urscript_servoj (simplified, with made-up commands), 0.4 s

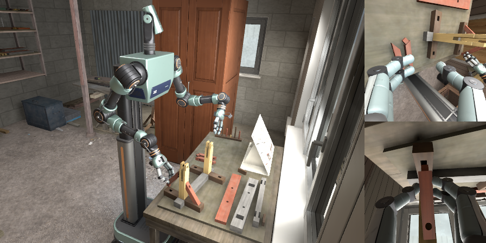R joints -45 -6 123 -10 -42 -81, 304 -241 116, 58 -10 -81, 16 99 0, 17, tips 0 -16 145, 12 18 147, -12 18 146. L joints 1 26 107 64 -98 101, 419 215 235, 2 -59 -81, -9 -81 59, 38, tips 0 28 145, 12 -28 147, -12 -27 147. Torso joints 879. Base. Camera 781 -1169 915, -37 84 -40, 91 41 3
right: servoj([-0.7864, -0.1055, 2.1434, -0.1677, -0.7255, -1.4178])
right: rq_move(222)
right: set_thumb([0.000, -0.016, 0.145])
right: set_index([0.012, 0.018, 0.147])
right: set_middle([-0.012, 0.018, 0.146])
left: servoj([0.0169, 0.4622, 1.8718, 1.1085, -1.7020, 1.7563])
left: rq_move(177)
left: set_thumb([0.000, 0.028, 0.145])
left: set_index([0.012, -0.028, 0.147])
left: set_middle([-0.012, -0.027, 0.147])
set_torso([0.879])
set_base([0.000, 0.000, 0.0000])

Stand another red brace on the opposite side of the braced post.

right: servoj([-0.7524, -0.0944, 2.1081, -0.1734, -0.7267, -1.4036])
right: rq_move(252)
right: set_thumb([0.000, 0.014, 0.128])
right: set_index([0.012, -0.009, 0.135])
right: set_middle([-0.012, -0.008, 0.134])
left: servoj([0.0166, 0.4630, 1.8712, 1.1096, -1.7015, 1.7558])
left: set_middle([-0.012, -0.028, 0.147])
